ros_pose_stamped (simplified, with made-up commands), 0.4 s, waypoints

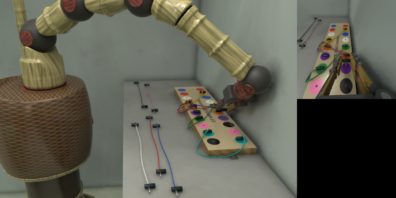R 676 -316 74, 24 73 -64, 96 -28 4, 28. Base. Camera 56 -1056 475, 35 86 -37, 93 -37 0
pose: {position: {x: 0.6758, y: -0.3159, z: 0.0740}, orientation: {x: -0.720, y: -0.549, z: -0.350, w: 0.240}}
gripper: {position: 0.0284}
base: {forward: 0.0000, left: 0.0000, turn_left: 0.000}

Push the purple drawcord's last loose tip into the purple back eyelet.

pose: {position: {x: 0.6731, y: -0.3212, z: 0.0706}, orientation: {x: -0.722, y: -0.546, z: -0.351, w: 0.240}}
gripper: {position: 0.0265}
base: {forward: 0.0001, left: 0.0000, turn_left: 0.000}
